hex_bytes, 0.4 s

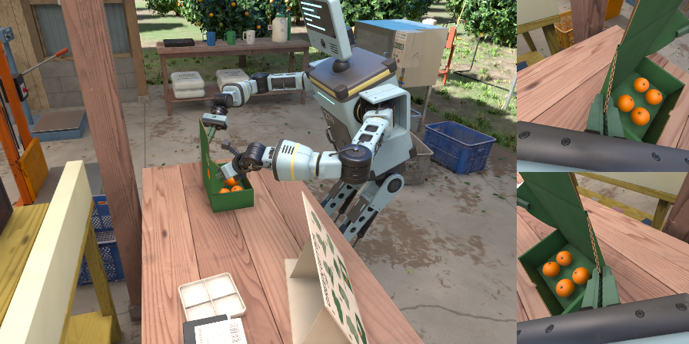R -217 653 1466, -29 62 -73, -93 -1 36, 2. L -134 653 1152, -61 62 50, 64 1 77, 2. Base. Camera 835, 0 48 87, 100 0 0

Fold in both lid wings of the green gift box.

80E728813510810A1EF8A7FF8DD818AE68135DEF8A800800800
